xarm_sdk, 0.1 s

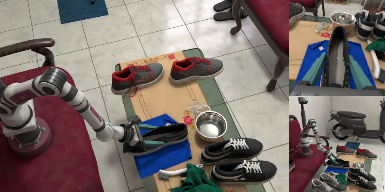R 504 -198 508, 81 0 -58, 0 -100 0, 60. Camera 305 -814 1712, 14 56 -82, 96 -29 -3
arm.set_servo_cartesian([503.9, -198.4, 508.0, 180.0, -54.2, -0.2])
arm.set_gripper_position(640)

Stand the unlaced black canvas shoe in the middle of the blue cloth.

arm.set_servo_cartesian([503.9, -198.4, 507.1, 179.9, -54.1, -0.2])
arm.set_gripper_position(850)
